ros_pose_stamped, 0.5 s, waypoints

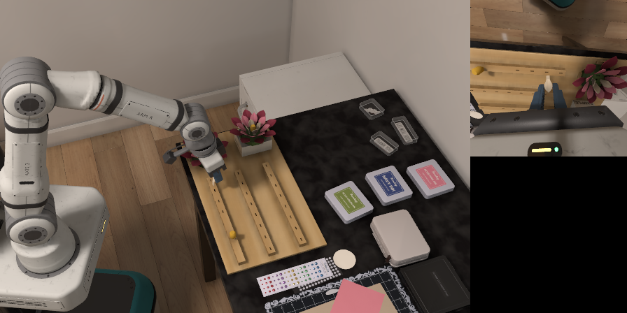R 488 183 82, 19 10 -98, -54 84 -2, 16. Base. Camera 642 -741 1258, -7 64 -76, 100 9 -2
pose: {position: {x: 0.4879, y: 0.1832, z: 0.0818}, orientation: {x: -0.282, y: 0.954, z: 0.021, w: 0.104}}
gripper: {position: 0.0161}
base: {forward: 0.0000, left: 0.0000, turn_left: 0.000}

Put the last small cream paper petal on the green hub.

pose: {position: {x: 0.4737, y: 0.2081, z: 0.1130}, orientation: {x: -0.578, y: 0.814, z: -0.004, w: 0.052}}
gripper: {position: 0.0133}
base: {forward: -0.0002, left: 0.0001, turn_left: 0.000}
